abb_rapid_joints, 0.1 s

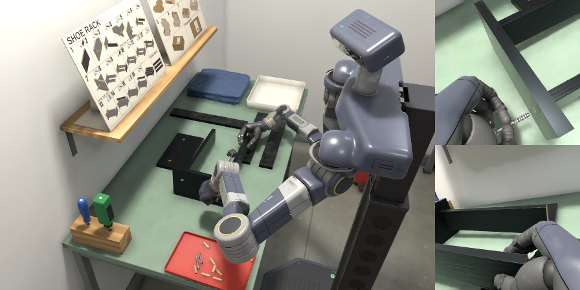R joints 86 13 -44 77 82 -87 -34, 422 -290 59, 11 83 -55, 98 1 21, 9, tips 16 35 124, 21 60 126, 6 57 125, -13 54 121, -27 54 109. L joints 46 74 -107 106 55 -56 72, 429 75 79, -28 -26 -92, -96 10 26, 0, tips 17 -37 106, 19 -53 108, 7 -45 63, -10 -43 56, -22 -42 51. Torso joints 607. Base. Camera 138 1000 1093, 24 -75 -62, -95 -31 0
T_ROB_R: MoveAbsJ [86.0,13.5,-43.8,77.1,81.5,-87.4,-34.0], vmax, fine, tool0;
T_ROB_R: g_MoveTo 9.0;
T_ROB_R: Set_thumb [16.2,34.6,123.8];
T_ROB_R: Set_index [21.0,59.8,125.6];
T_ROB_R: Set_middle [6.2,57.4,125.2];
T_ROB_R: Set_ring [-12.6,54.1,121.4];
T_ROB_R: Set_little [-26.8,54.0,108.8];
T_ROB_L: MoveAbsJ [45.6,73.7,-107.4,105.9,54.6,-55.8,72.4], vmax, fine, tool0;
T_ROB_L: g_MoveTo 0.0;
T_ROB_L: Set_thumb [17.0,-37.4,106.2];
T_ROB_L: Set_index [18.9,-52.7,108.1];
T_ROB_L: Set_middle [6.6,-44.7,62.9];
T_ROB_L: Set_ring [-9.9,-43.2,56.2];
T_ROB_L: Set_little [-21.6,-41.8,51.2];
Set_torso [607.4];
Set_base [0.0,0.0,0.0];

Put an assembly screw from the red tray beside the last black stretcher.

T_ROB_R: MoveAbsJ [85.9,13.4,-43.8,76.9,81.2,-87.2,-34.1], vmax, fine, tool0;
T_ROB_R: g_MoveTo 0.0;
T_ROB_R: Set_thumb [15.3,80.6,95.8];
T_ROB_R: Set_index [19.3,29.0,109.6];
T_ROB_R: Set_middle [5.3,43.3,118.1];
T_ROB_R: Set_ring [-11.0,44.7,117.1];
T_ROB_R: Set_little [-26.8,53.9,108.7];
T_ROB_L: MoveAbsJ [44.7,73.5,-106.9,105.6,54.6,-56.2,72.8], vmax, fine, tool0;
T_ROB_L: g_MoveTo 0.5;
T_ROB_L: Set_thumb [18.5,-46.8,101.4];
T_ROB_L: Set_index [21.4,-42.6,101.5];
T_ROB_L: Set_middle [6.6,-44.7,63.2];
T_ROB_L: Set_ring [-10.1,-42.6,55.9];
T_ROB_L: Set_little [-21.9,-41.7,51.6];
Set_base [0.1,0.0,0.0];
